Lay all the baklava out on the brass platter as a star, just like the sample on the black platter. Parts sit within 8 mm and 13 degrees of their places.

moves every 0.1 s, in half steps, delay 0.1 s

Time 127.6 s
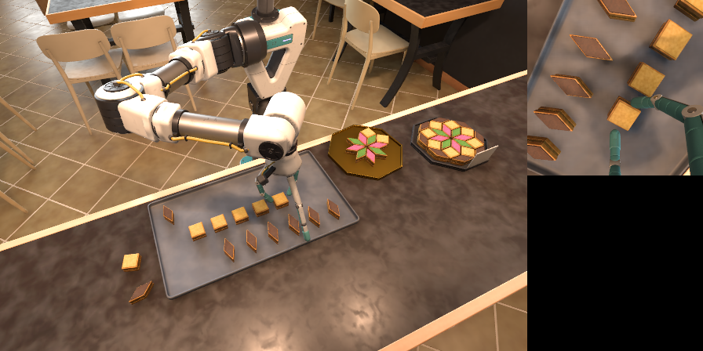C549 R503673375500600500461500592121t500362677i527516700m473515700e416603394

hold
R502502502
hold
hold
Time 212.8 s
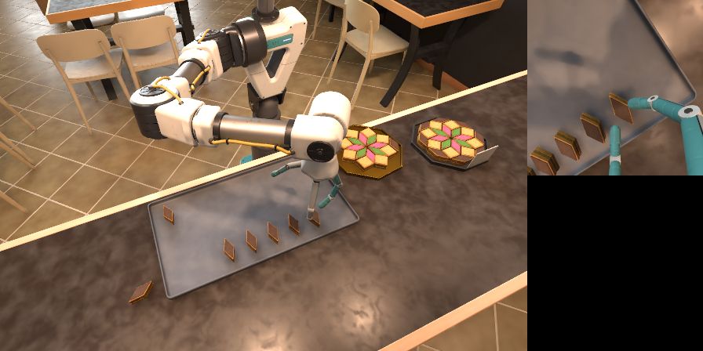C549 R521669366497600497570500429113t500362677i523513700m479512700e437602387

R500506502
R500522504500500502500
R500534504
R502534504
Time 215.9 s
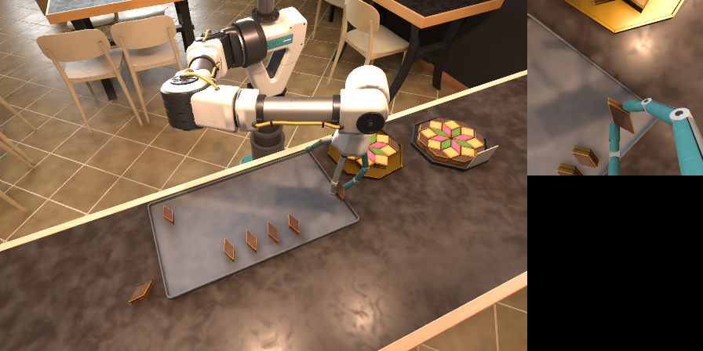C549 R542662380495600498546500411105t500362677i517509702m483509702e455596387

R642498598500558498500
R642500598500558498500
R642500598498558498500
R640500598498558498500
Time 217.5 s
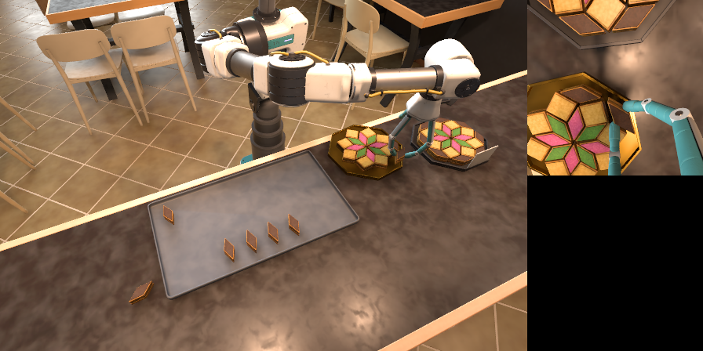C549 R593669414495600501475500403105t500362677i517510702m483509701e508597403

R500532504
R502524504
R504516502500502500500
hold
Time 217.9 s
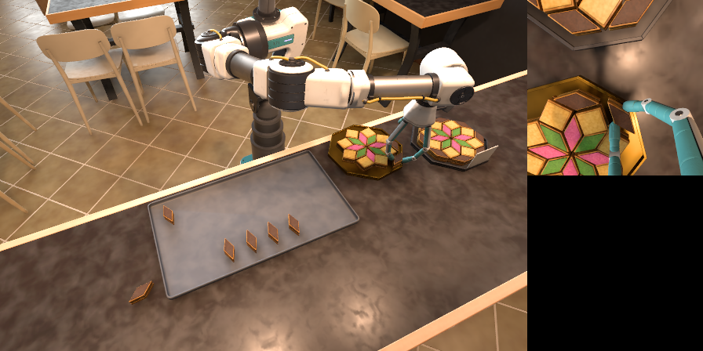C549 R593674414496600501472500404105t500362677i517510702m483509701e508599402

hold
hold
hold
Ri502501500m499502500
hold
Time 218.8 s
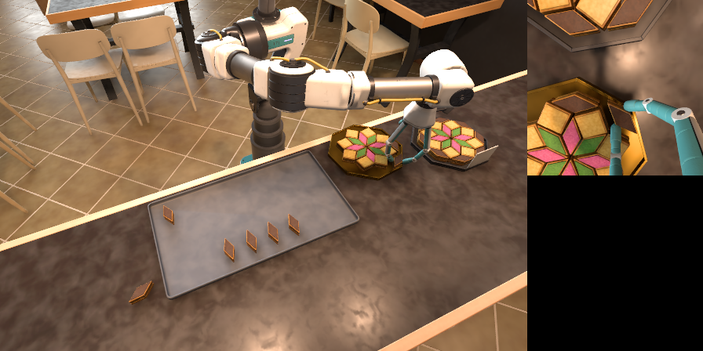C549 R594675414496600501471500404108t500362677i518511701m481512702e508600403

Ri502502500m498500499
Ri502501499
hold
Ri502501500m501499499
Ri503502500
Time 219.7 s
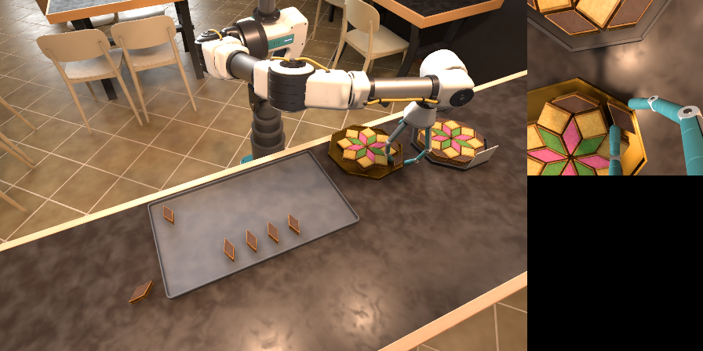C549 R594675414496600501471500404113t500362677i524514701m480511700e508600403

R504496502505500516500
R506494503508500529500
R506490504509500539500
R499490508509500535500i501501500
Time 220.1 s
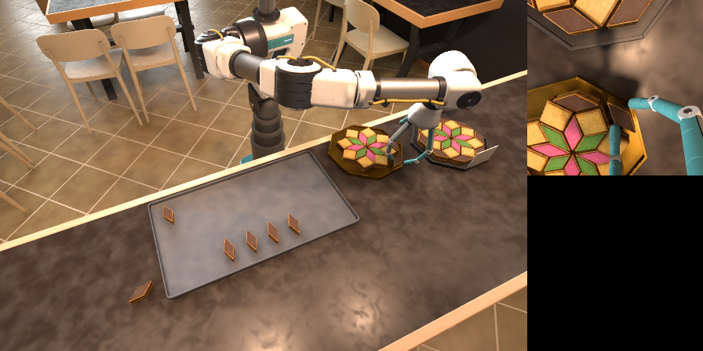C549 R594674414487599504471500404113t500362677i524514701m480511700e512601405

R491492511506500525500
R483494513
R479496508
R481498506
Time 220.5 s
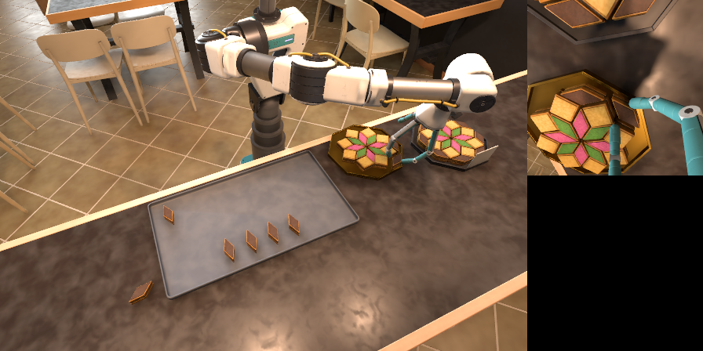C549 R592673416474596508471500404114t500362677i525515701m480511700e521603412

R488498505
R492500505i500500499
R496498504
hold
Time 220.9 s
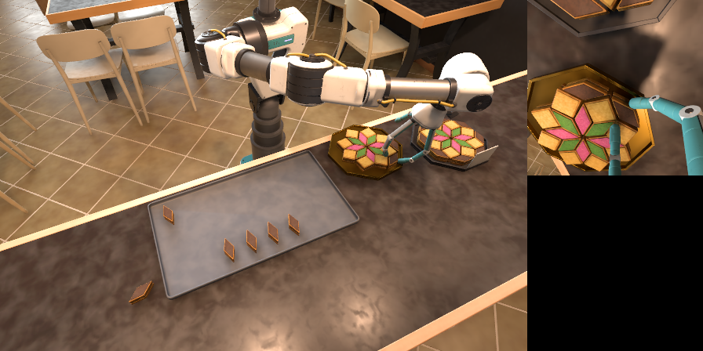C549 R590673416474596507472499404113t500362677i525515700m481511700e519602411

hold
R502474500
R502452498500502500500
R489440489500512498500
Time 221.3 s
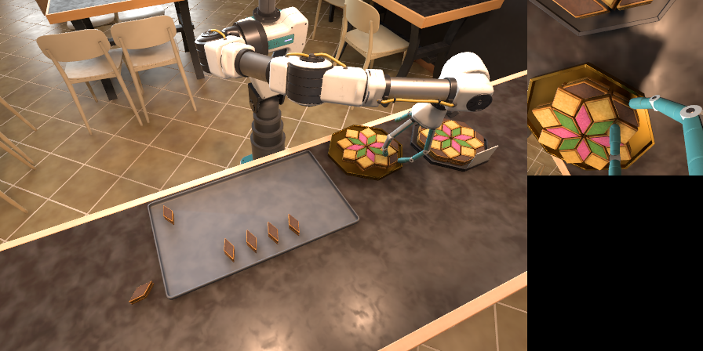C549 R590672416474596507471500404113t500362677i525515700m481511700e519602411

R466446475498526498500
R436460450498546496500
R409474432497564494500
R387482414495582492500e353484409
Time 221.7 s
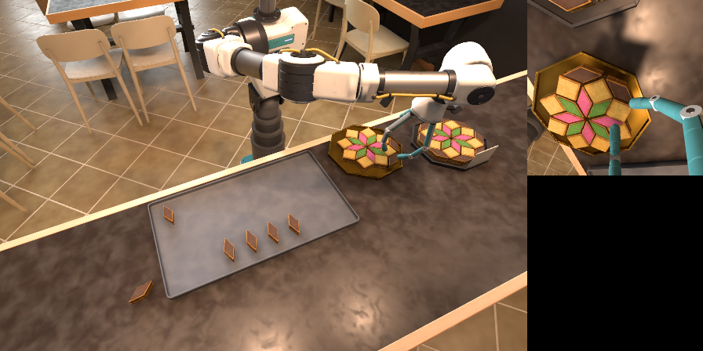C549 R584664412476597510457499410113t500362677i525515700m481511700e514598407

R372490405495592492500
R364494400493598493500
R360498400493602493500
R362498400492602495500
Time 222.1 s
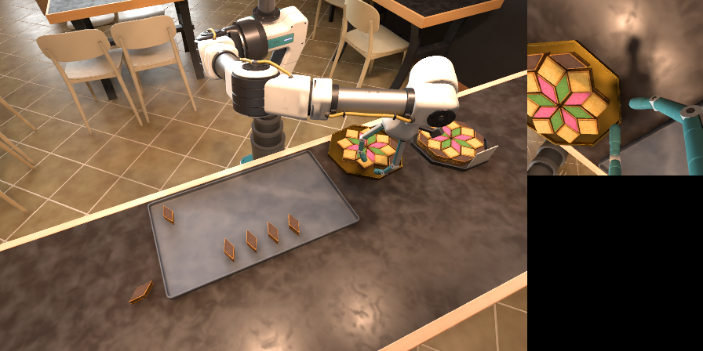C549 R565662397488598516420500441113t500362677i525515700m481511700e488595393

R362498402490602497500e326492471
R364496404490602499500
R364496404490602501500
R366496402490602501500
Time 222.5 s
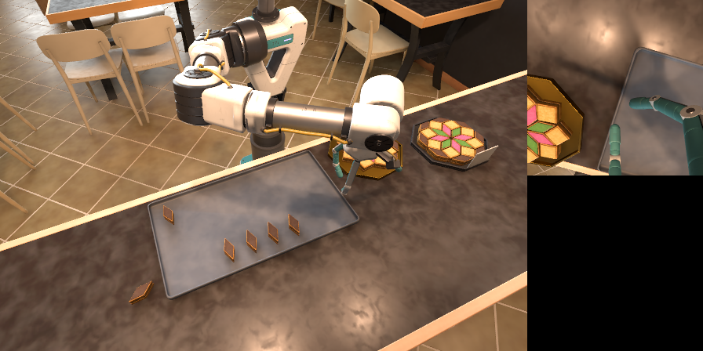C549 R544662381499599514400500493113t500362677i525515700m481511700e460594388

R368498402490602503500
R373508409490596505500
R387518418490588505500
R405530432492572505500
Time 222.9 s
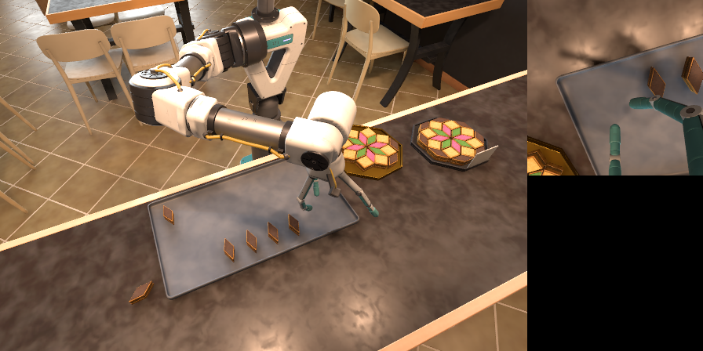C549 R523663365504600508411500546113t500362677i525515700m481511700e438594389

R428536448494556503500e447510510
R457528468496534504500e469506507
R479516486e486504503
hold
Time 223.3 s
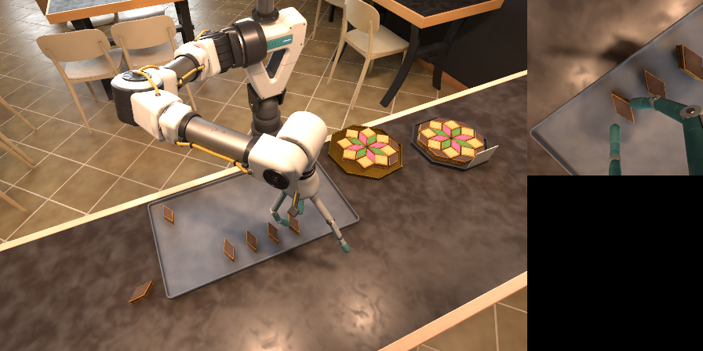C549 R512669357504600504428500570113t500362677i525515700m481511700e428596391

hold
hold
hold
Ri497498500m498501500
hold
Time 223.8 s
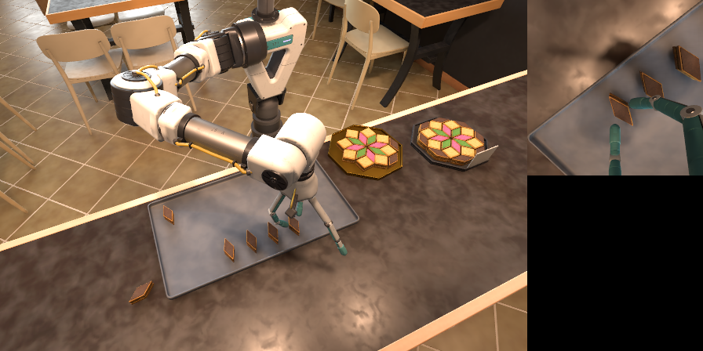C549 R511669356503600503429500571113t500362677i525515700m480511700e428596391

Ri497498500
Ri498499500
hold
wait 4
R500514504500502500500
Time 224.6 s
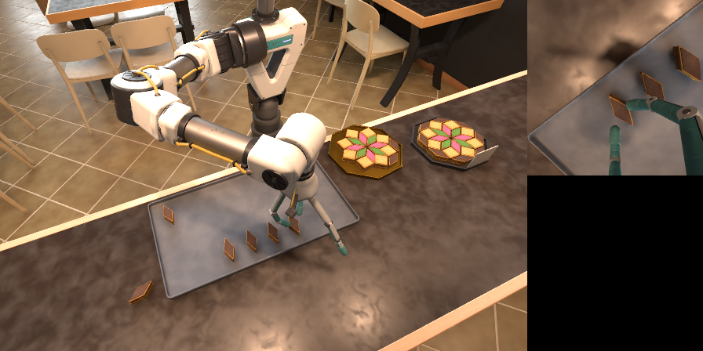C549 R511669356503600503429500571112t500362677i521512700m479512700e428596391

R500528504
R500536504
R502532502
hold
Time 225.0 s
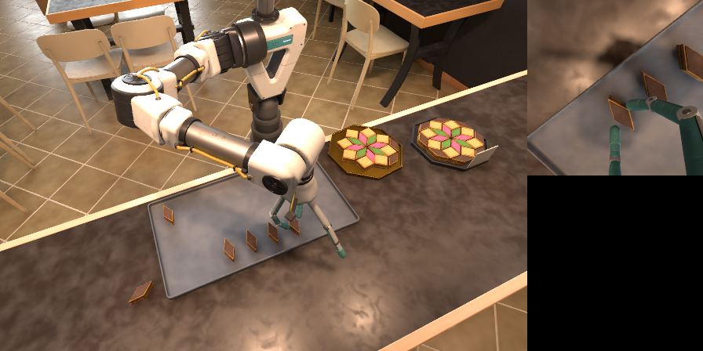C549 R511673356504600504430500571112t500362677i521512700m479512700e427597391

hold
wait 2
Ri498499501m502499501
hold
R500498504
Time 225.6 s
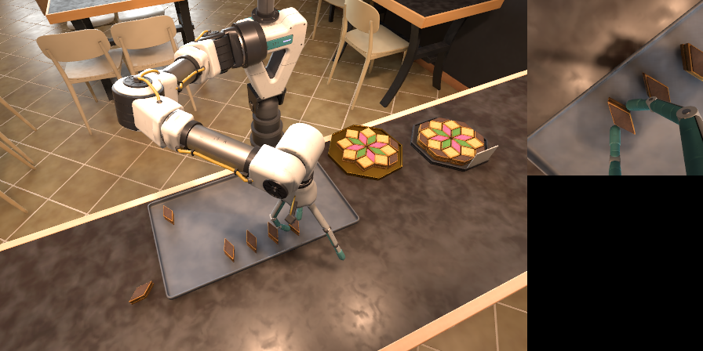C549 R511675356503600504430500571111t500362677i521512700m479512700e428598390

Ri498499501m502499501
hold
Ri498499500m502499500
Ri497498500m503498500
Rm504498499
Rm504498499
Ri496499499m505499499
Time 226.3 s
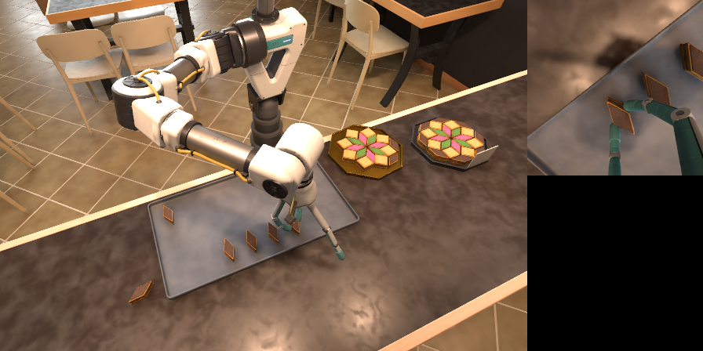C549 R511675357504600504430500571106t500362677i518510702m482510702e427598391

Rm504499499
hold
hold
R502474502
R504450504500498500500
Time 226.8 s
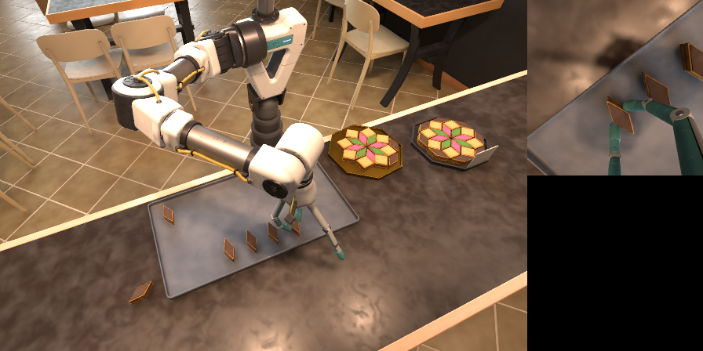C549 R511675357504600504430500571105t500362677i517509701m483509701e427598391

R517434513500490500500
R536434527500480500500
R562448545500466500500
R587462562500454500500e567478490
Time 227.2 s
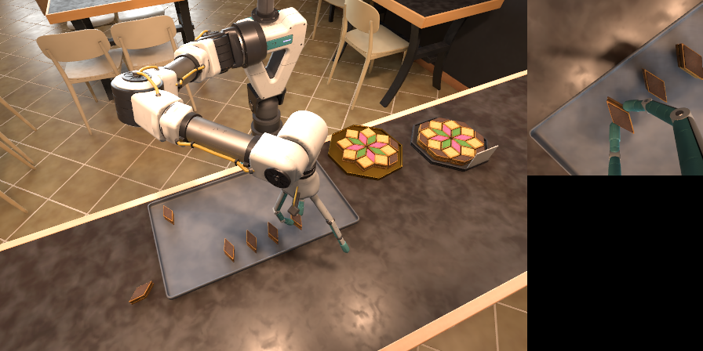C549 R513667358504600504427500568105t500362677i517509701m483509701e429595391

R608476577500442500500e585484487
R621486589500432500500e603486487
R629494593500428500500e613490490
R632496596500426500500
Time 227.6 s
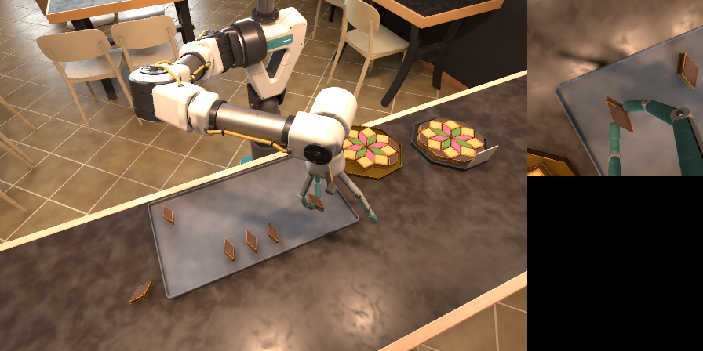C549 R528663368502600505411500545105t500362677i517509701m483509701e441592389

R632498598500426500500
R632498598500426498500
R632498596500426498500
R632498596500426498500
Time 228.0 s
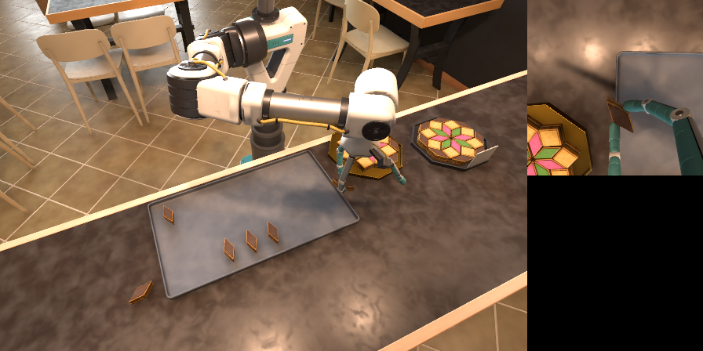C549 R549662382500600505400499506105t500362677i517509701m483509701e461591389

R625506591500430500500
R615516584500436500500
R594526570500448498500
R572530554500460498500
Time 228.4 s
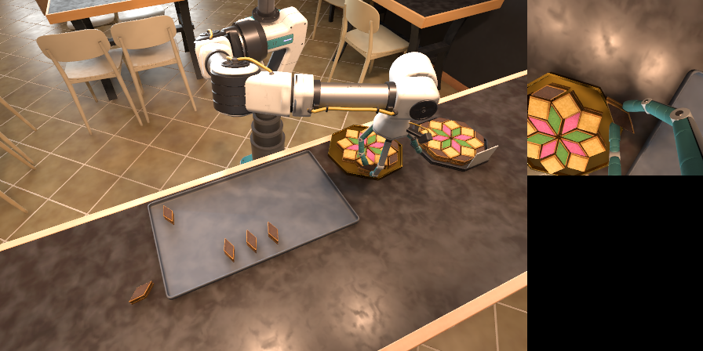C549 R569663396497600505405499468105t500362677i517509701m483509701e482592392

R543524536500476498500e541510514
Re519502508
hold
R502498504
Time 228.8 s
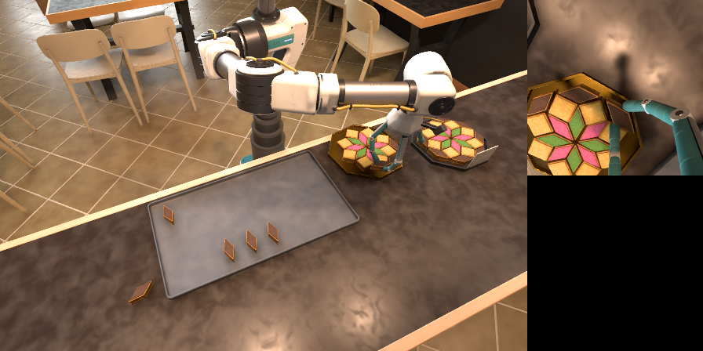C549 R578668403497600505413500451105t500362677i517509701m483509701e491594395

hold
hold
R500514502498504500500
R500528502498508500500
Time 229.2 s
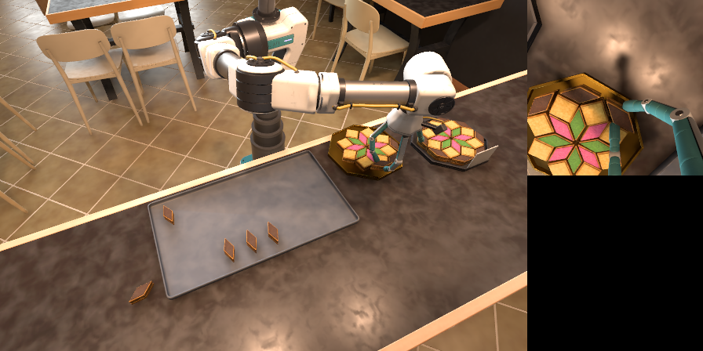C549 R578668403498600505413500451105t500362677i517509701m483509701e491594395

R500536502
R500532502
R500522502
R502516500
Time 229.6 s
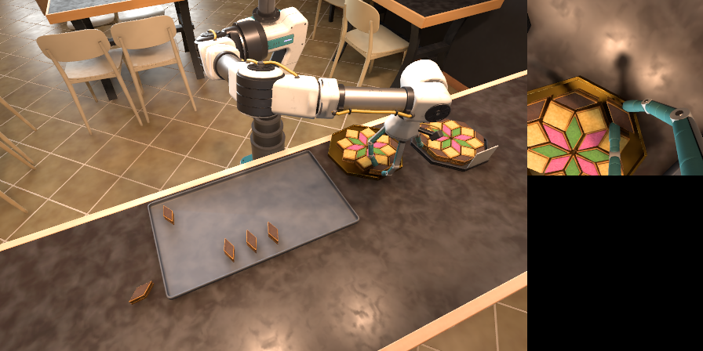C549 R578673403498600504411500454105t500362677i517509701m483509701e491596394

hold
hold
hold
hold
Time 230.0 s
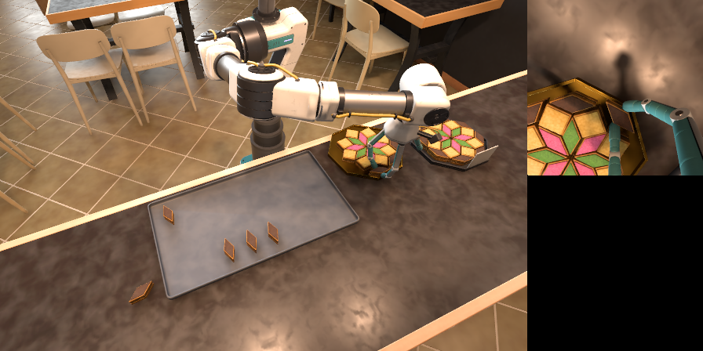C549 R578674402498600504411500454104t500362677i517509701m483509701e491597394

Ri502501500m499502500
hold
Rm500503500
Ri502501500m499502500
Rm498501500
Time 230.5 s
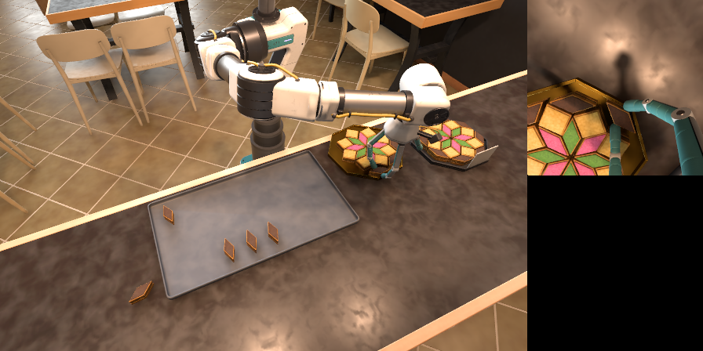C549 R578675402498600504411500454107t500362677i518510701m482511701e491597394

Ri502501500
Ri502502500m498500499
Ri503502500m497499499
Rm498500499
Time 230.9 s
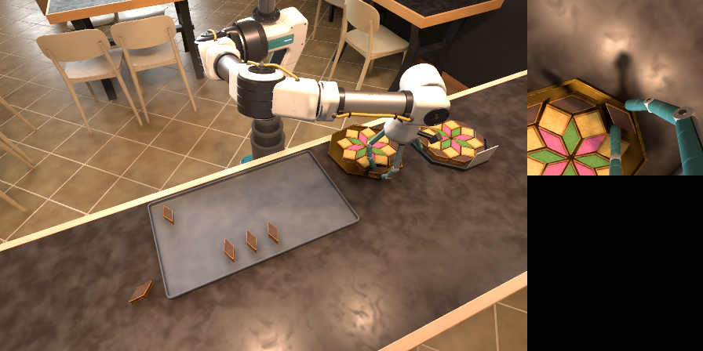C549 R579675402498600504411500454110t500362677i520511701m480512701e491597394

Ri503501500m501499499
Ri503501500
hold
Ri501501499m501500500
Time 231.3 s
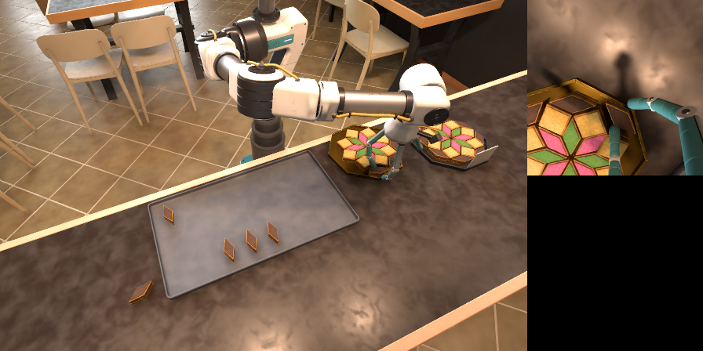C549 R578675402498600504411500454113t500362677i524513701m480511700e491597394

Ri501501499
R500496502506500503500
R502494498515500507500i502501500
R504492496525500514500
R506492495533500519500
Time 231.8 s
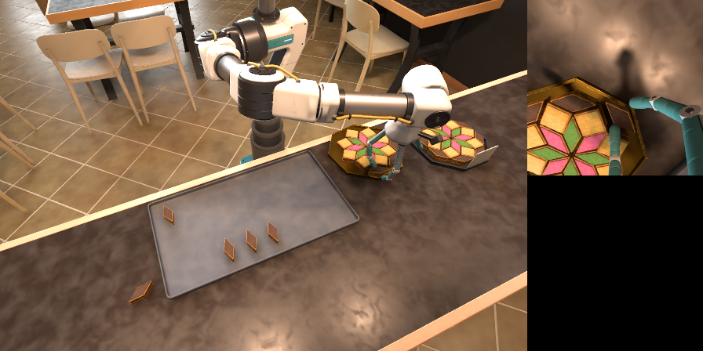C549 R578674402496600508411500454114t500362677i526515700m480511700e492598394

R506492501529500518500
R505492508519500512500
R500494518
R496496522
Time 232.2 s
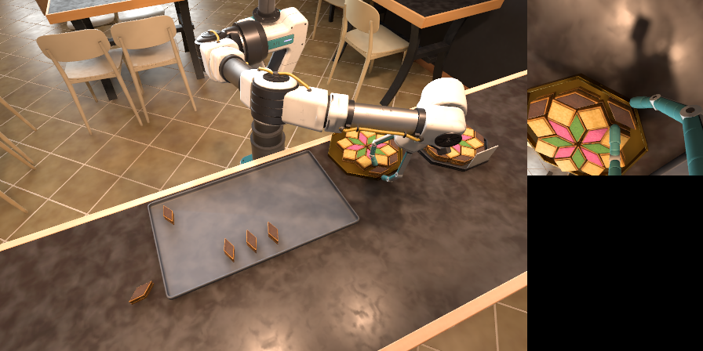C549 R579673403488597523411499454114t500362677i527515700m480511700e498603396

R492498523i500501499
R490498519
R492498517
R495498514
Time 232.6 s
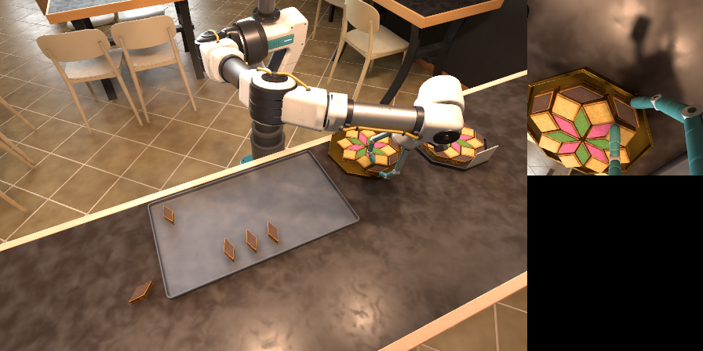C549 R577673406487596523411499454115t500362677i527516700m480511700e498603396

R497498510
hold
hold
hold
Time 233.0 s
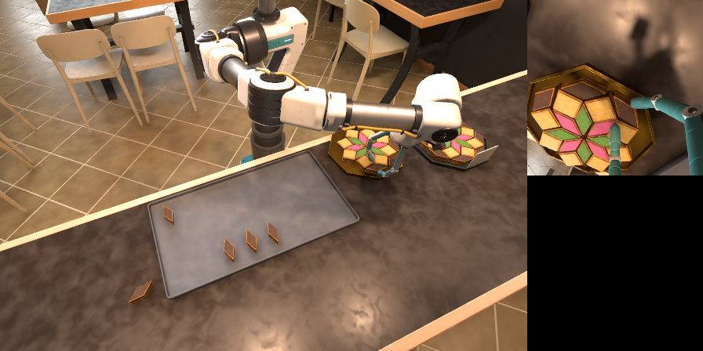C549 R577673407487596523411499454115t500362677i527516699m480511700e497603395

hold
R502474500
R500452496
R487440489498494500500
R466448479498486498500
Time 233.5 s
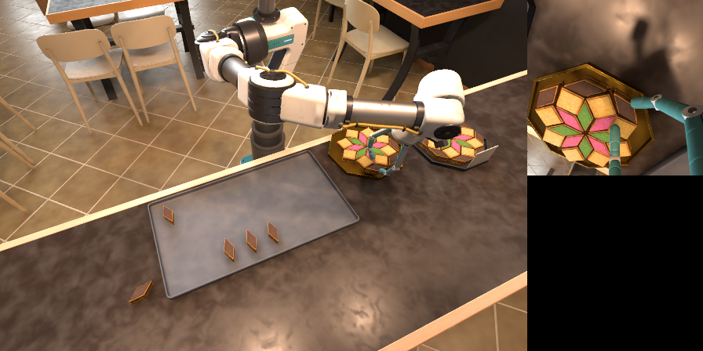C549 R577669407487596523411499454115t500362677i527516699m480511700e497601396

R437462463494474496500
R412472448493466493500
R387482434491456493500
R374490427489452491500
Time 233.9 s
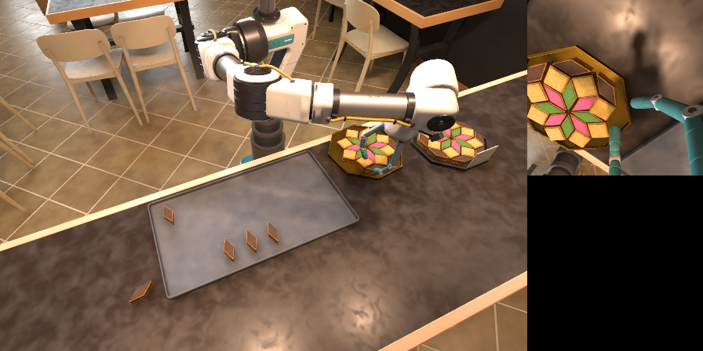C549 R567663400487597518418500443115t500362677i527516699m480511700e489597393

R364494420489448491500e364492468
R360498420489446489500e354492475
R358498418491446489500
R358498418493446489500
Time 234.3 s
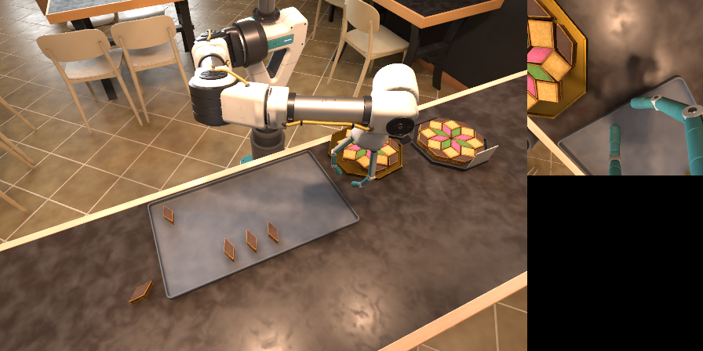C549 R546663387489599509437500422115t500362677i527516699m480511700e468595388

R360498418493446487500
R360498418493446487500
R360498418495446486500
R360498418495446488500e353526526
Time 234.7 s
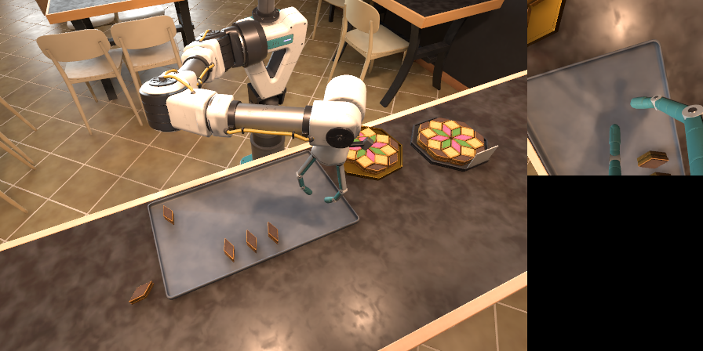C549 R524663373495600503463501407115t500362677i527516699m480511700e443597387

R366506420497450488500e365532531
R378518427497454488500e387532531
R401530441499462490500e407536528
R424536455499470492500
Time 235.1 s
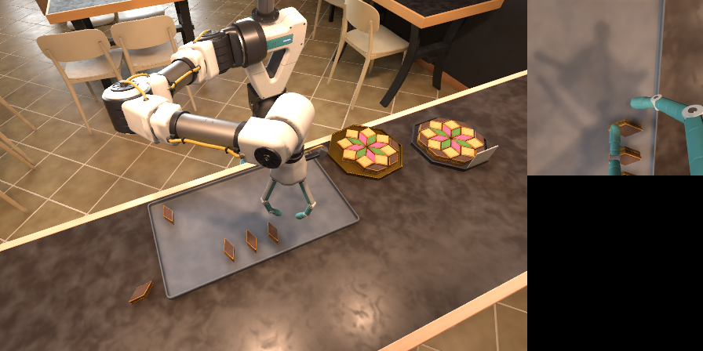C549 R503664361502600501489501401115t500362677i527516699m480511700e421602392

R454528474
R477516488498490498500
hold
hold
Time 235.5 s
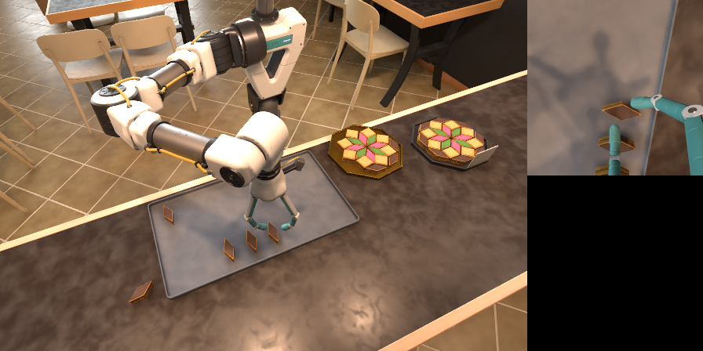C549 R496669356505600501500501400115t500362677i527516699m480511700e413606395

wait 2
Ri498498500m499501500
hold
Ri498498500
Ri497499500
Ri497499500
hold
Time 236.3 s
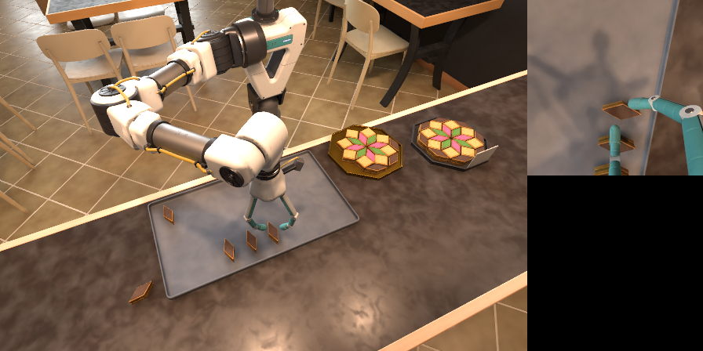C549 R495669356505600500500500400113t500362677i523514699m479512700e412606395

Ri498499500
Ri499499500
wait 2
R502512502500502500500
R504526500
R504534500500502502500
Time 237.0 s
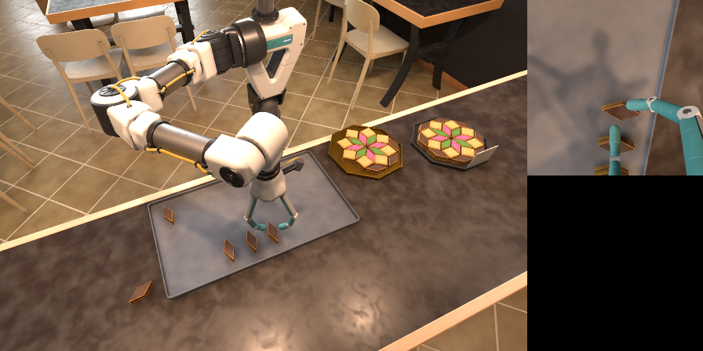C549 R495670356505600500500500400111t500362677i521512699m479512700e412606395

R504530502
R502518504
R500508504
hold
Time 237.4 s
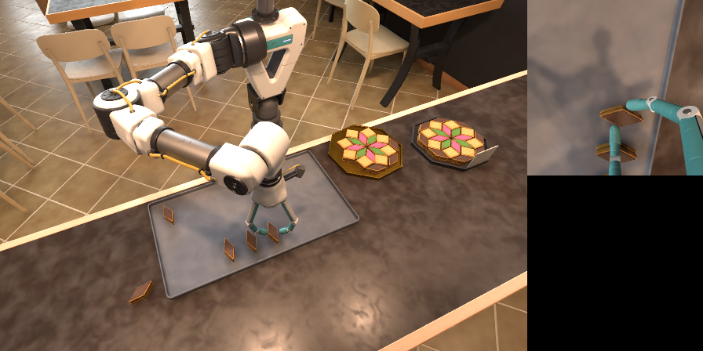C549 R496675356504600500499500400111t500362677i521512699m479512700e413608394

hold
R502498502
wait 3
R502496502
hold
hold
Ri498499501m502499501
hold
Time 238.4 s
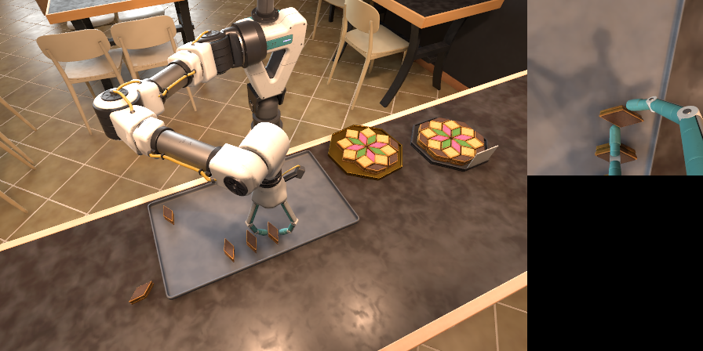C549 R496675355504600500499500400111t500362677i521512699m479512700e413608394

hold
Ri498499501m502499501
hold
Rm502499500
Ri498499500m503498499
Ri497499500m504498499
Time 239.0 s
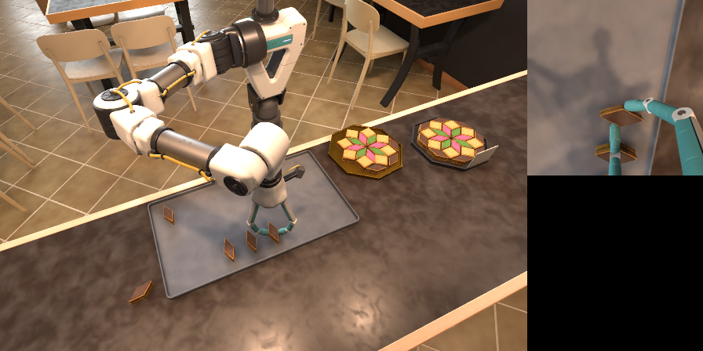C549 R496675355504600500499500400107t500362677i519511701m482510702e413608394

hold
Ri497499500
hold
hold
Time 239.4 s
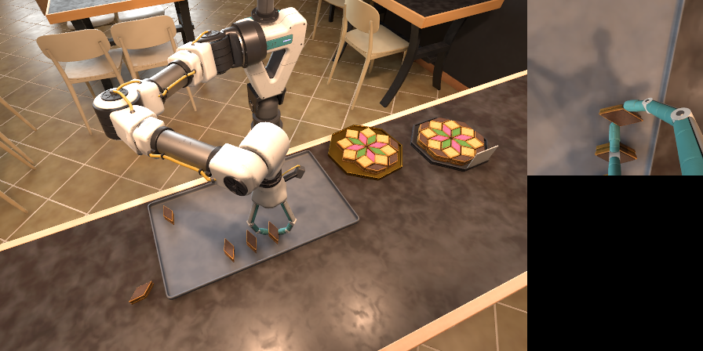C549 R496675355504600500499500400106t500362677i518510702m483509701e413608394

R502474504
R503450506
R517434515500496500500
R532436531500492500500
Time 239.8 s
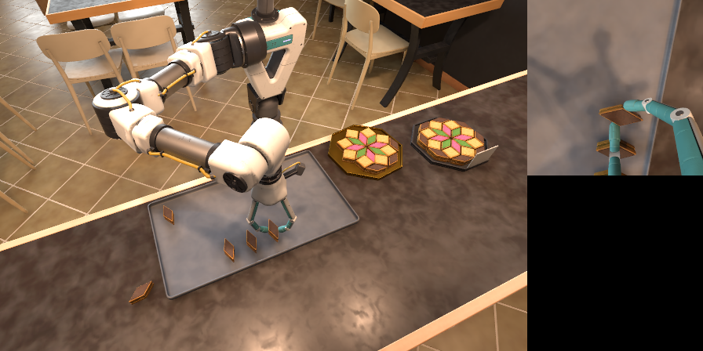C549 R496671356504600500499500400106t500362677i518510702m483509701e413607395

R554450553500486500500e531476491
R574462573500480500500e541474487
R591474590500476500500
R604486603500472500500
